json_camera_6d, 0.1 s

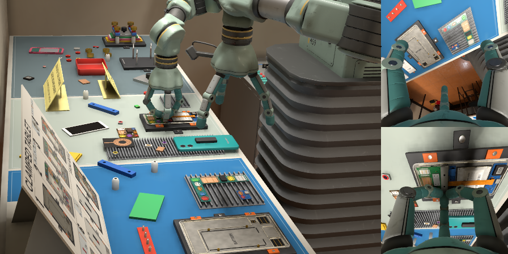R -72 -25 1764, -5 93 36, 94 16 -29, 2, tips 0 -12 132, 9 7 132, -3 1 130. L 81 -29 1296, -6 92 39, -22 -39 89, 142, tips 0 82 147, 71 -41 147, -71 -41 147. Base. Camera 696, 6 -92 -39
{"right": {"position": [-0.072, -0.025, 1.764], "rotation": [0.325, -0.324, 0.888, 0.944, 0.159, -0.288], "gripper": 0.002, "thumb": [0.000, -0.012, 0.132], "index": [0.009, 0.007, 0.132], "middle": [-0.003, 0.001, 0.130]}, "left": {"position": [0.081, -0.029, 1.296], "rotation": [-0.973, 0.038, -0.228, -0.225, -0.392, 0.892], "gripper": 0.142, "thumb": [0.000, 0.082, 0.147], "index": [0.071, -0.041, 0.147], "middle": [-0.071, -0.041, 0.147]}, "base": [0.000, 0.000, 0.000]}

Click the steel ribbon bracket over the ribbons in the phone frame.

{"right": {"position": [-0.072, -0.041, 1.756], "rotation": [0.333, -0.345, 0.878, 0.941, 0.180, -0.286], "gripper": 0.000, "thumb": [0.000, -0.008, 0.130], "index": [0.003, 0.002, 0.128], "middle": [-0.001, 0.000, 0.128]}, "left": {"position": [0.081, -0.028, 1.295], "rotation": [-0.973, 0.037, -0.228, -0.224, -0.394, 0.891], "gripper": 0.142, "thumb": [0.000, 0.082, 0.147], "index": [0.071, -0.041, 0.147], "middle": [-0.071, -0.041, 0.147]}, "base": [0.000, 0.000, 0.000]}
